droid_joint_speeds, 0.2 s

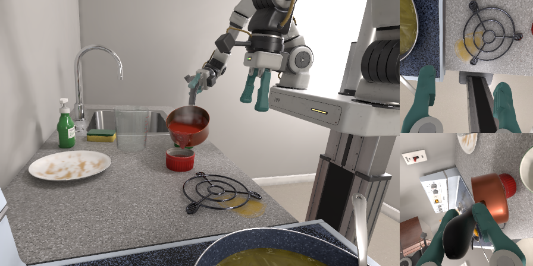R joints 8 28 -24 133 -79 -70 111, 445 -220 1134, 68 60 -43, -27 -34 -90, 16. L joints 4 16 0 112 2 50 -15, 446 201 1161, 4 -3 -100, -17 -99 2, 72. Torso joints 818. Camera 700 617 1221, -32 -91 -27, -95 31 8

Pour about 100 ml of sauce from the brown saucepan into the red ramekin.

[0.00, 0.00, 0.00, 0.00, 0.00, 0.00, 0.00, 0.99, 0.00, 0.00, 0.00, 0.00, 0.00, 0.00, 0.00, 0.00, 0.000]
